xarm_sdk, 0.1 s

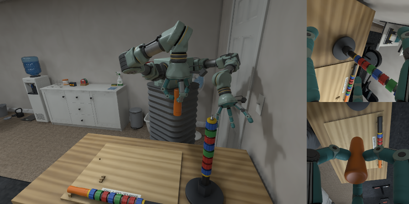R 461 -468 457, -1 0 -100, -7 -100 0, 23, tips 0 -22 132, 16 9 132, -16 9 132. L 583 -202 296, 52 -36 -78, 84 2 55, 142, tips 0 82 147, 71 -41 147, -71 -41 147. Base. Camera 840 -910 671, -72 60 -35, 65 76 -4
right.set_servo_cartesian([461.1, -467.5, 456.8, 179.8, 0.5, -4.1])
right.set_gripper_position(136)
right.move_thumb(0.0, -21.9, 131.7)
right.move_index(15.5, 8.6, 131.9)
right.move_middle(-16.4, 8.5, 131.7)
left.set_servo_cartesian([582.7, -201.6, 296.2, 144.7, 18.3, 78.8])
left.set_gripper_position(850)
left.move_thumb(0.0, 82.0, 146.6)
left.move_index(71.1, -41.0, 146.5)
left.move_middle(-71.0, -41.1, 146.6)
base.move(0.0, 0.0, 0.0)

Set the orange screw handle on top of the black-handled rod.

right.set_servo_cartesian([523.3, -437.4, 489.7, 179.6, -0.1, 1.9])
right.set_gripper_position(49)
right.move_thumb(0.0, -15.6, 128.4)
right.move_index(6.5, 2.7, 125.9)
right.move_middle(-7.3, 2.9, 125.7)
left.set_servo_cartesian([582.7, -201.8, 296.0, 144.7, 18.3, 78.8])
left.move_middle(-71.1, -41.1, 146.5)
base.move(0.0, -0.1, 0.0)
